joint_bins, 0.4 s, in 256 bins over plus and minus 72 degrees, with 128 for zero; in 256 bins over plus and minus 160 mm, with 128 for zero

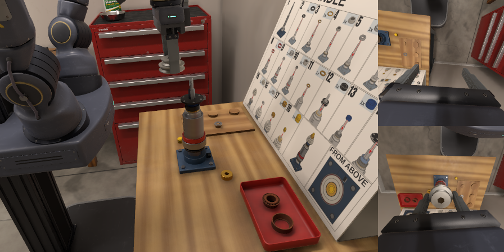R joints 0 4 11 107 -21 74 12, 372 -225 282, 0 0 -100, -10 99 0, 57. L joints -14 17 3 83 -20 86 20, 451 185 342, 0 0 -100, 0 100 0, 110. Torso joints 504. Base. Camera 337 -831 481, 9 85 -52, 99 -14 -5

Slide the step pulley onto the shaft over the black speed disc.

129 140 127 120 126 124 123 110 128 128 128 128 128 128 128 255 128 128 128 128
